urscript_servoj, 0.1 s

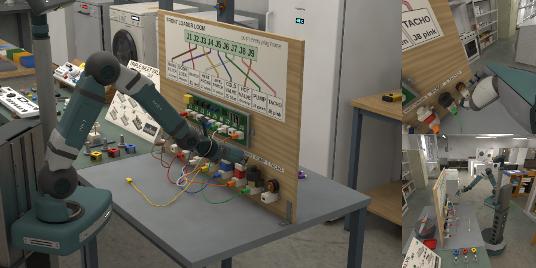R joints -44 20 120 -18 72, 474 448 240, 2 82 -58, 99 -11 -11, 18, tips 15 24 124, 16 70 125, 6 43 75. Torso joints 668. Base. Camera 927 -1402 995, -28 90 -33, 95 30 -1
servoj([-0.7640, 0.3486, 2.0939, -0.3170, 1.2577])
rq_move(208)
set_thumb([0.015, 0.024, 0.124])
set_index([0.016, 0.070, 0.125])
set_middle([0.006, 0.043, 0.075])
set_torso([0.668])
set_base([0.000, 0.000, 0.0000])

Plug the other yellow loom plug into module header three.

servoj([-0.7756, 0.3428, 2.1014, -0.3187, 1.2567])
set_base([0.000, 0.000, 0.0002])
